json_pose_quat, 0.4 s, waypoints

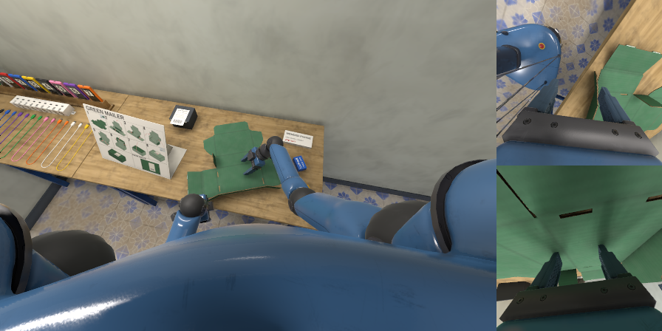R 505 -24 21, -7 62 -78, -99 -11 0, 70. L 275 161 104, 17 3 -98, 98 11 17, 76. Base. Camera 87 -6 879, 44 -4 -90, -8 -100 0
{"right": {"position": [0.505, -0.024, 0.021], "rotation": [0.221, -0.704, 0.629, 0.246], "gripper": 0.070}, "left": {"position": [0.275, 0.161, 0.104], "rotation": [0.056, 0.664, 0.742, 0.068], "gripper": 0.076}, "base": [0.000, 0.000, 0.000]}

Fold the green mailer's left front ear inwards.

{"right": {"position": [0.502, -0.022, 0.008], "rotation": [0.218, -0.708, 0.625, 0.245]}, "left": {"position": [0.293, 0.166, 0.060], "rotation": [0.055, 0.664, 0.742, 0.066]}}
